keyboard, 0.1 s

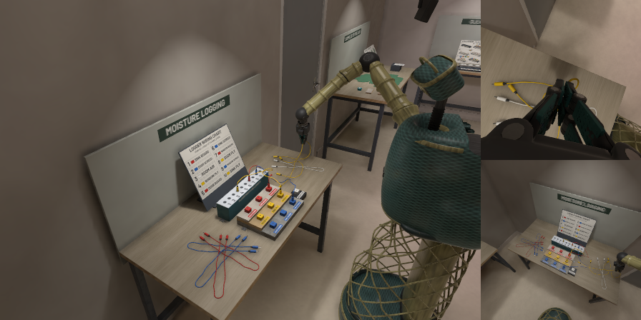R 388 997 1877, 15 95 28, 87 1 -49, 3. Base. Camera 1166, -2 52 86, 100 5 0

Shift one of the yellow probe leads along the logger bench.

> d14 f17 s7 k1 j1 x3
